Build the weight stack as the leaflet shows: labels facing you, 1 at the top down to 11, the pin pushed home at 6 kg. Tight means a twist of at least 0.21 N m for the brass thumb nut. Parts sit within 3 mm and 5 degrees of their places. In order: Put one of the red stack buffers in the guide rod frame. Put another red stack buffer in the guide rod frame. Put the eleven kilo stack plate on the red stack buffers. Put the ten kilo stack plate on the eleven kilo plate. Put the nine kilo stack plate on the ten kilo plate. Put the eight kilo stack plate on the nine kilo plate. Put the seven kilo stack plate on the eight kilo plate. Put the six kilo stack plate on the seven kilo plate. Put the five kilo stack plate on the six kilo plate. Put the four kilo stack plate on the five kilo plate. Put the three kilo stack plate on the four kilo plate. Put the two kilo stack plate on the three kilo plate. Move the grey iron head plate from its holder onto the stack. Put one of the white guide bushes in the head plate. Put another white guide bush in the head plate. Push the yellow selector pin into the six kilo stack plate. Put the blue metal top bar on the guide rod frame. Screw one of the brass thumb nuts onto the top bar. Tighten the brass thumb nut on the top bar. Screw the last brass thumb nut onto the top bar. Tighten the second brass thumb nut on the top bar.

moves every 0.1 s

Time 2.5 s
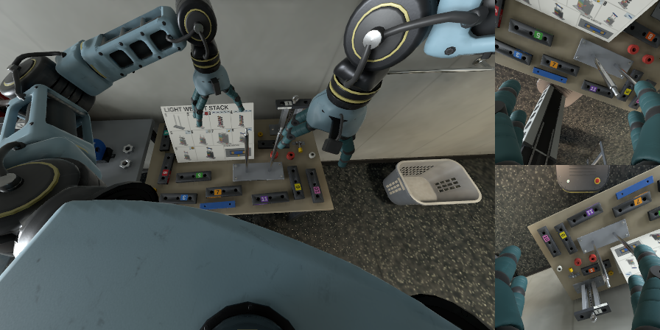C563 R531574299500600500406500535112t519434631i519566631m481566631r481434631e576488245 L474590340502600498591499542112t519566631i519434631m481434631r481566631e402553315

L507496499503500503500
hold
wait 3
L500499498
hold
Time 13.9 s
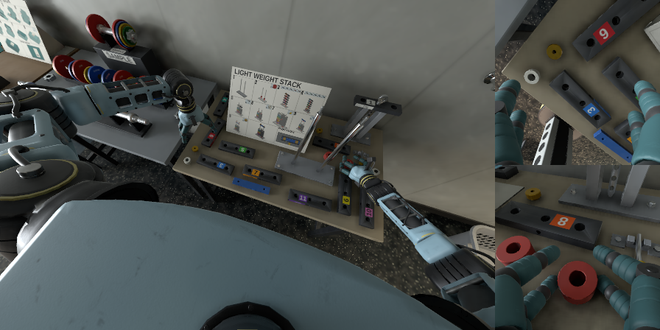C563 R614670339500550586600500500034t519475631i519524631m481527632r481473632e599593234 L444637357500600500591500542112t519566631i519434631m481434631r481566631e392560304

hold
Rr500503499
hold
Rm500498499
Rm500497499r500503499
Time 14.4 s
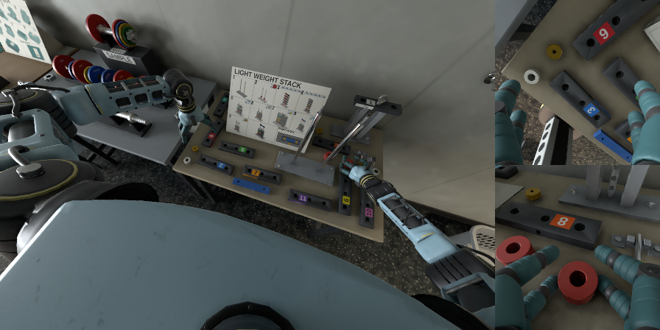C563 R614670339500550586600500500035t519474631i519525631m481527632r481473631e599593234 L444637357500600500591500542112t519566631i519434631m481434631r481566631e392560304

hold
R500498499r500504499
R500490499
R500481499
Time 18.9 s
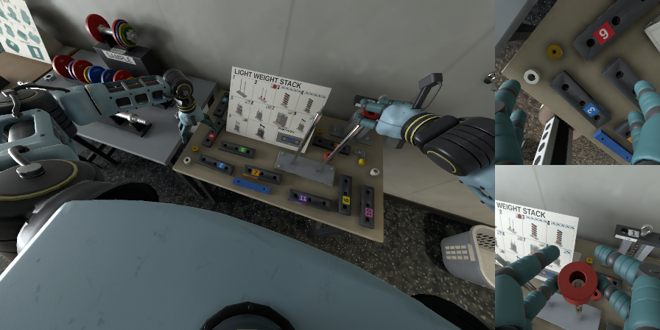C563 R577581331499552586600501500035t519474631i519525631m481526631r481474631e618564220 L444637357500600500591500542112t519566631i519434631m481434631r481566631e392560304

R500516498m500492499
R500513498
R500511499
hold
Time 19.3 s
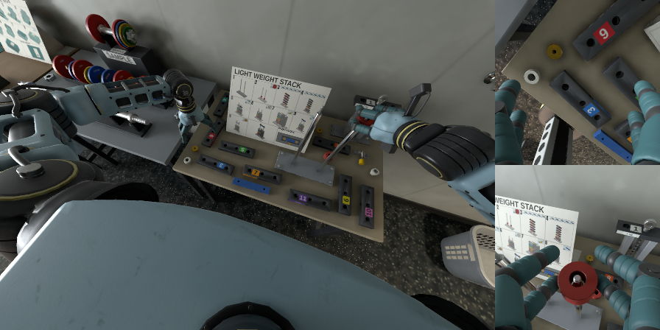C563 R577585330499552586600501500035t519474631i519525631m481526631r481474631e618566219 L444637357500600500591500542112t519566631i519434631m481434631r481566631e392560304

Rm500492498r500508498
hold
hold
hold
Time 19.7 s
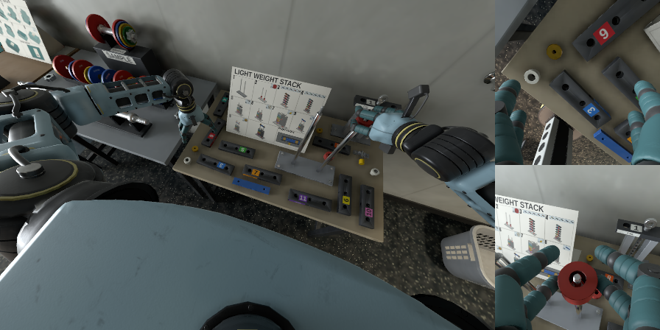C563 R577586331499552586600501500035t519474631i519525631m481526631r481474631e618566219 L444637357500600500591500542112t519566631i519434631m481434631r481566631e392560304

R500511498e500500499
R500525499
R500543499
R500556499r500509498
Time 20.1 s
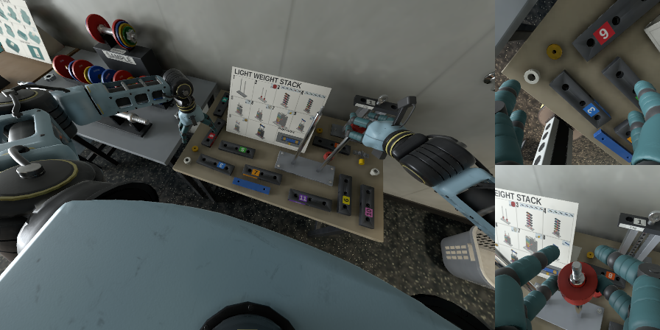C563 R577595331499552586600501500035t519474631i519525631m481526631r481474631e617567218 L444637357500600500591500542112t519566631i519434631m481434631r481566631e392560305

R500564498
R500568498
R499569499e488528499
R500569499e486529500
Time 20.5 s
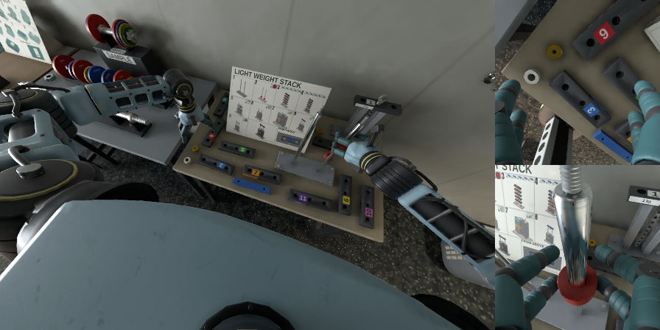C563 R577617331499552586600501500035t519474631i519525631m481526631r481474631e614576217 L444637357500600500591500542112t519566631i519434631m481434631r481566631e392560305

R500570498e483530501
R500570498e478535499
R499570498r500509497e470542495
R499569498e464544494
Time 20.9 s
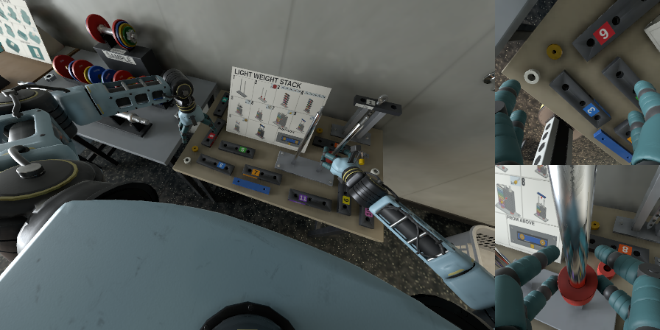C563 R577640331499551586600501501035t519474631i519525631m481526631r481474631e607587216 L444637357500600500591500542112t519566631i519434631m481434631r481566631e392560305

R500568498e462542496
R500565498r500509498e459539498
R500555498m500492498e464532500
R500542498
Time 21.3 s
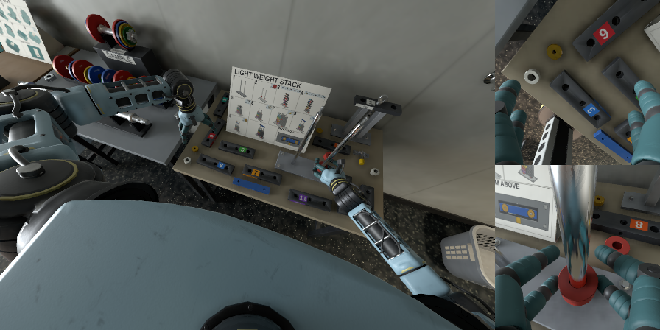C563 R577661331499551586600501501035t519474631i519525631m481526631r481474631e595600215 L444637357500600500591500542112t519566631i519434631m481434631r481566631e392560304

R500528498
R500519499
R500511499
hold
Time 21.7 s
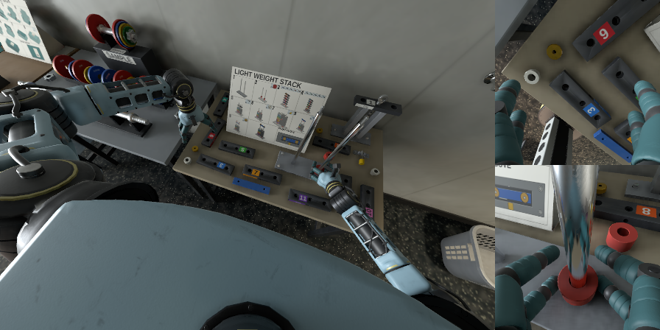C563 R577667331499551586600501500035t519474631i519525631m481526631r481474631e589604216 L444637357500600500591500542112t519566631i519434631m481434631r481566631e392560304

hold
Rr500509499
hold
hold
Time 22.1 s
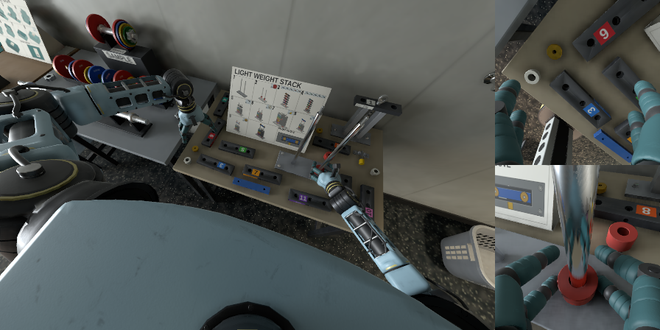C563 R577667331499552586600501500035t519474631i519525631m481526631r481474631e589604216 L444637357500600500591500542112t519566631i519434631m481434631r481566631e392560305

hold
Rt500490500i500511500m500504499r500498499
Rm500506499r500496499
Rm500507499r500494499
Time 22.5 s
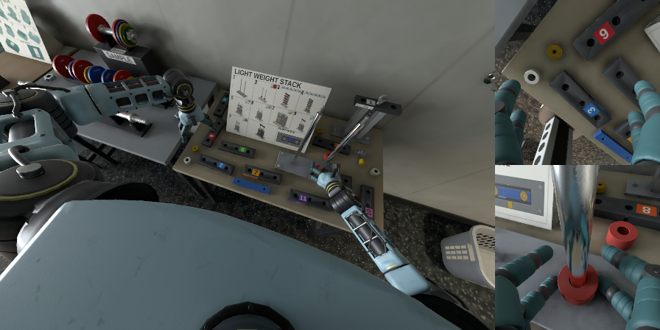C563 R577668330499552586600501500051t519466631i519533631m481529630r481472631e589604216 L444637357500600500591500542112t519566631i519434631m481434631r481566631e392560305

Rt500496500m500507500r500493500
Rm500507500r500493500
Rm500506501
Rm500503501
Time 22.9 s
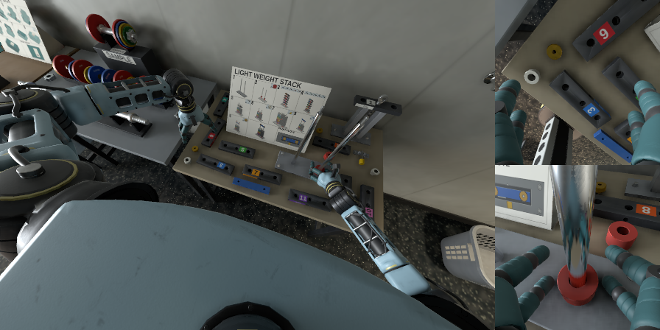C563 R577668330499552586600501500056t519464631i519536631m481536631r481465631e588604216 L444637357500600500591500542112t519566631i519434631m481434631r481566631e392560304

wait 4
R501500499
hold
hold
hold
R500495491
R500489481
R501483472
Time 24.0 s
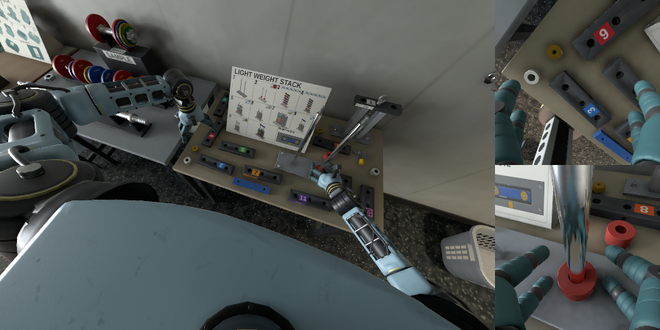C563 R577666328500552586600501500056t519464631i519536631m481536631r481465631e589604213 L444637357500600500591500542112t519566631i519434631m481434631r481566631e392560304

R501480468
R504480471500500499500
R509481477500500498500
R523479486500502496500
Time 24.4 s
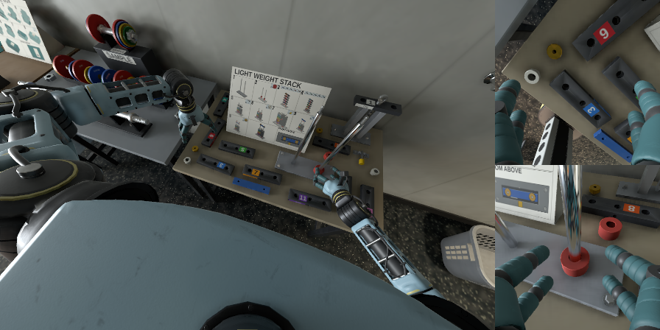C563 R578660319500552585600500500056t519464631i519536631m481536631r481465631e594599204 L444637357500600500591500542112t519566631i519434631m481434631r481566631e392560305

R537476496500503495500
R547472509500503494500e528475508
R550470522500503494500e529475521
R542473536e524481533
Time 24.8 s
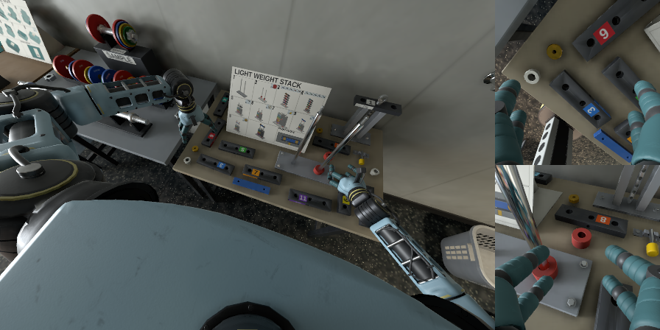C563 R592652321506552585600494497056t519464631i519536631m481536631r481465631e602592205 L444637357500600500591500542112t519566631i519434631m481434631r481566631e392560305

R530478546501501498500e516488541
R514488553501499501500
R500498556502498504500
R490511551502497505500
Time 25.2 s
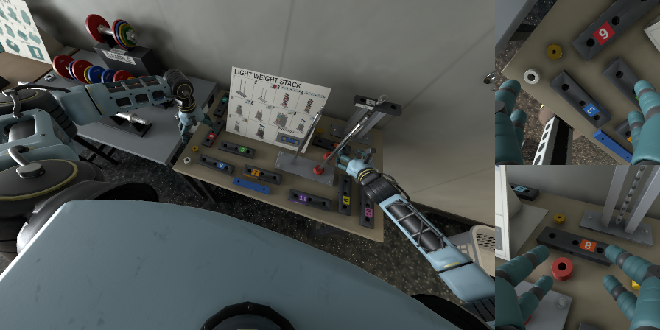C563 R599647337506551586600494497056t519464631i519536631m481536631r481465631e605590219 L444637357500600500591500542112t519566631i519434631m481434631r481566631e392560304

R485522544502497505500
R486530530501497504500
R489532517501498503500
R494524506
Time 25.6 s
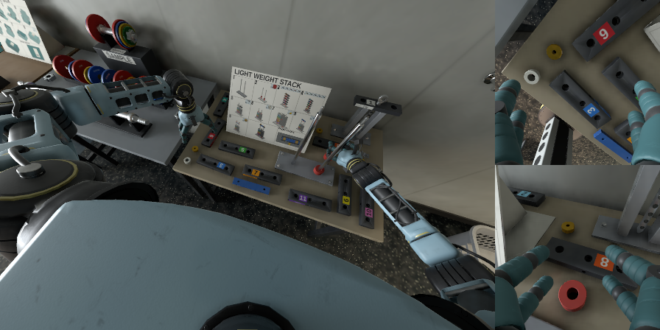C563 R595656349500550587600499500056t519464631i519536631m481536631r481465631e598595232 L444637357500600500591500542112t519566631i519434631m481434631r481566631e392560304

R497513501
hold
hold
hold
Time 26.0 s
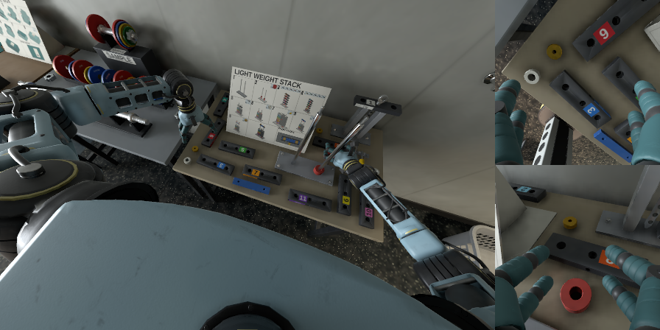C563 R594659350500550587600500500056t519464631i519536631m481536631r481465631e596596234 L444637357500600500591500542112t519566631i519434631m481434631r481566631e392560304

R498508498
R498516497
R497522497499500500500
R498522498
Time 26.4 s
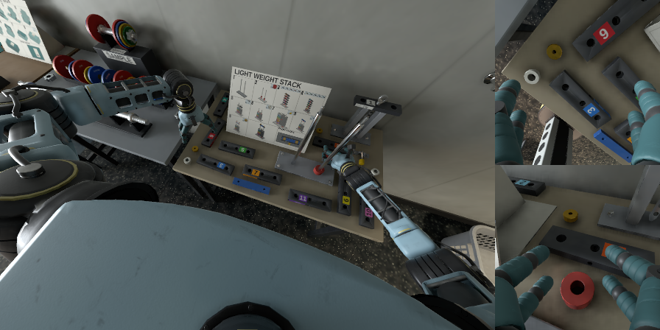C563 R594664349500550587600500500056t519464631i519536631m481536631r481465631e594598235 L444637357500600500591500542112t519566631i519434631m481434631r481566631e392560304

R499520499
R500517499
R500511499
hold
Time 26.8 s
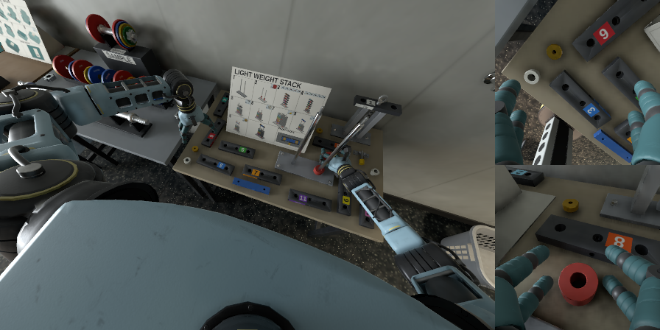C563 R593669349500550586600500500056t519464631i519536631m481536631r481465631e590600237 L444637357500600500591500542112t519566631i519434631m481434631r481566631e392560304

hold
R500500498
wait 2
Rt500511500i500490501m500489500r500505501
hold
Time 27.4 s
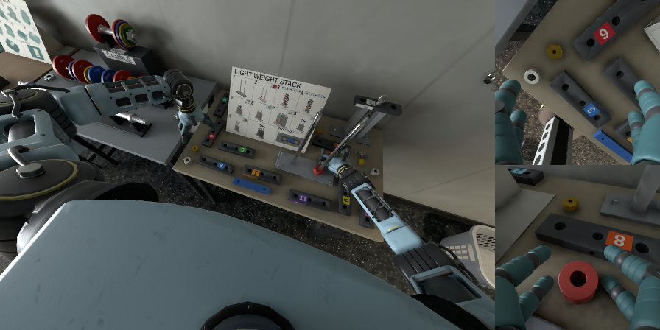C563 R593670349500550586600499500048t519469632i519533631m481532631r481466631e590600237 L444637357500600500591500542112t519566631i519434631m481434631r481566631e392560304

Rt500505499i500495500m500495500
Rt500503500i500495500m500496500r500505500
Rr500505500
Rt500504500i500494499m500494499r500505499
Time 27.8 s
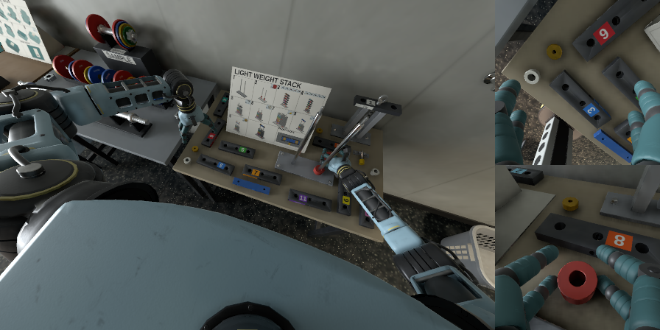C563 R593670349500550586600499500037t519474631i519526631m481527631r481472631e590600237 L444637357500600500591500542112t519566631i519434631m481434631r481566631e392560304

Rt500511497i500483495m500483495r500516496
Rt500500499i500500499m500499500r500502500
Rt500498500i500503500
Ri500508502r500502500
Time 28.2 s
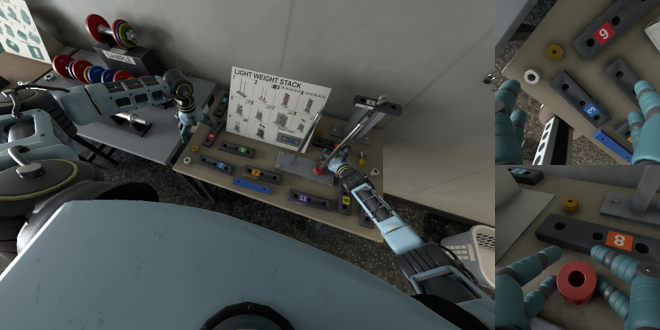C563 R593670349500550586600499500031t519476630i519523630m481526631r481473631e590600237 L444637357500600500591500542112t519566631i519434631m481434631r481566631e392560304

hold
hold
R500490499r500503500
R500480499
R500469499
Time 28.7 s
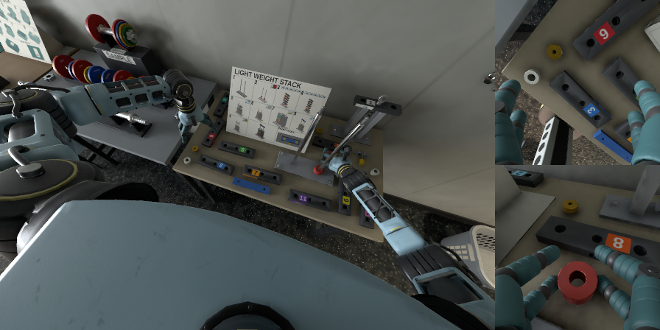C563 R594667349500551586600499500034t519475631i519525631m481527631r481474631e591600236 L444637357500600500591500542112t519566631i519434631m481434631r481566631e392560304

R500462499
R502452500r500503499
R504443501e533470492
R506436501501499500500m500498499e536462495
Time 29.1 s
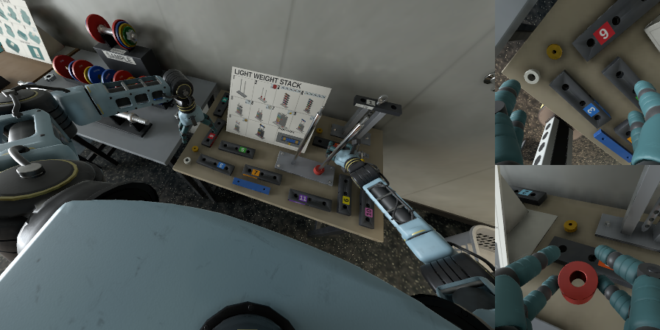C563 R594653349500551586600499500034t519475631i519525631m481527631r481474631e600594232 L444637357500600500591500542112t519566631i519434631m481434631r481566631e392560304

R508432501501498500500e536457497
R507430501500497501500m500497499e532455497
R506430500500497501500e528454498
R503429500500496501500e524455498
